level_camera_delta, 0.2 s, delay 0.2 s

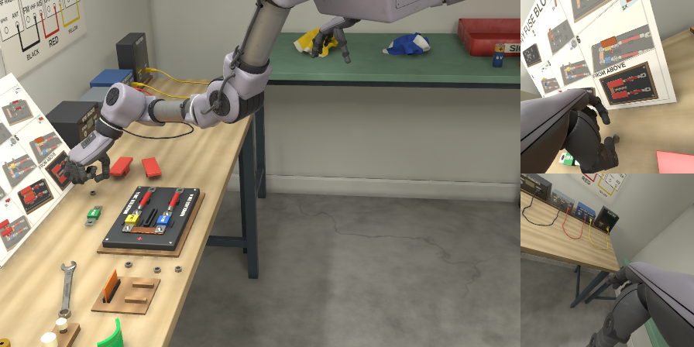R 202 538 1821, 0 100 0, -78 0 62, 96, tips 15 -12 123, 26 105 124, 5 106 125, -16 106 122, -40 102 103. L -425 676 1282, 0 100 0, 91 0 42, 11, tips 16 -28 109, 22 -64 110, 5 -43 75, -11 -40 66, -27 -38 60. Base. Camera 704, -1 46 89, 100 3 0

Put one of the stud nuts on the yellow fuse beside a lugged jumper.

R500500500 L501503499500500500501t500501500i500499499m500500500r500501500l500500500 B500500500
